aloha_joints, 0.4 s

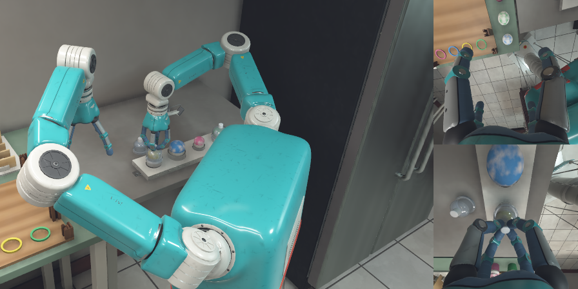R joints 99 80 -87 127 -77 77 143, 378 -269 87, 3 3 -100, -21 98 3, 10, tips 0 -13 122, 12 0 122, 0 10 123, -11 0 123. L joints 118 42 -66 85 -62 107 -15, 412 76 301, 0 0 -100, 0 -100 0, 126, tips 0 73 123, 73 0 123, 0 -73 123, -73 0 123. Torso joints 359. Base. Camera -163 941 1023, 22 -79 -57, -94 -33 10
[2.052, 0.732, -1.160, 1.485, -1.077, 1.866, -0.255, 1.00, 0.000, 0.073, 0.123, 0.073, 0.000, 0.123, 0.000, -0.073, 0.123, -0.073, 0.000, 0.123, 1.723, 1.398, -1.525, 2.214, -1.343, 1.336, 2.492, 0.08, 0.000, -0.013, 0.122, 0.012, 0.000, 0.122, 0.000, 0.010, 0.123, -0.011, 0.000, 0.123, 0.359, 0.000, 0.000, 0.000]

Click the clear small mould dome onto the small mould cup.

[2.051, 0.732, -1.160, 1.487, -1.077, 1.866, -0.255, 1.00, 0.000, 0.073, 0.123, 0.073, 0.000, 0.123, 0.000, -0.073, 0.123, -0.073, 0.000, 0.123, 1.709, 1.393, -1.531, 2.218, -1.361, 1.324, 2.498, 0.00, 0.000, 0.002, 0.114, -0.009, 0.000, 0.110, 0.000, -0.011, 0.109, 0.010, 0.000, 0.109, 0.359, 0.000, 0.000, 0.000]
